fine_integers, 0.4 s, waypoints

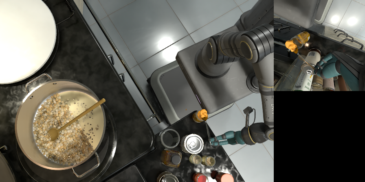R 239 274 130, 94 -32 -9, 0 25 -97, 0, tips 13 35 104, 19 44 105, 3 44 105. Camera 493 174 1209, -8 -17 -98, -90 44 0
23947,27434,13046,-8774,15901,-12297,0,1276,3490,10405,1852,4439,10452,350,4377,10513

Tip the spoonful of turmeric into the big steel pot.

23891,27919,12840,-11051,14885,-14294,0,1387,5317,9591,1642,3284,9909,396,3662,10134
